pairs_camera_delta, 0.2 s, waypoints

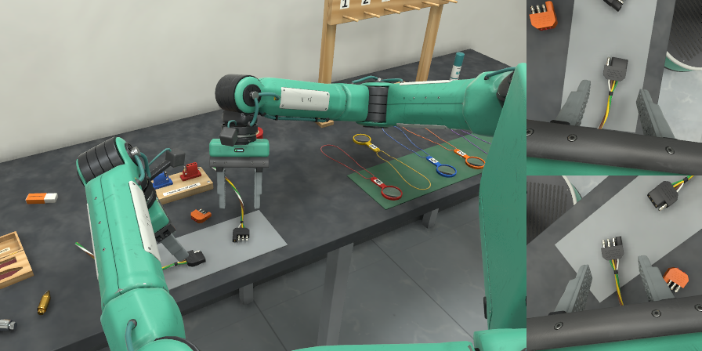R -46 51 969, -1 97 24, -100 -1 -1, 56. L -159 119 886, 35 64 69, 46 53 -71, 56. Camera 682, 1 -81 -59

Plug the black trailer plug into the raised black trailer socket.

R: position x=+1 y=+31 z=+11 | L: position x=+15 y=+18 z=+24
